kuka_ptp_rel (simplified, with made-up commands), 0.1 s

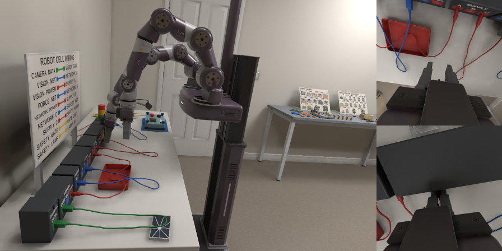R joints -25 58 30 63 -11 21 34, 511 1 842, 16 0 -99, 1 -100 0, 11. L joints 1 24 37 102 -1 18 0, 394 199 950, 0 0 -100, 1 -100 0, 35. Torso joints 807. Base. Camera 305 1198 1322, -16 -94 -29, -98 14 12

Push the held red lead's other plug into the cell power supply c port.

R: PTP_REL {A1 0.00, A2 0.12, A3 -0.12, A4 -0.12, A5 0.09, A6 0.13, A7 -0.09}
R: GRIP(0.4)
L: PTP_REL {A1 0.00, A2 0.06, A3 -0.02, A4 -0.07, A5 0.00, A6 0.05, A7 0.00}
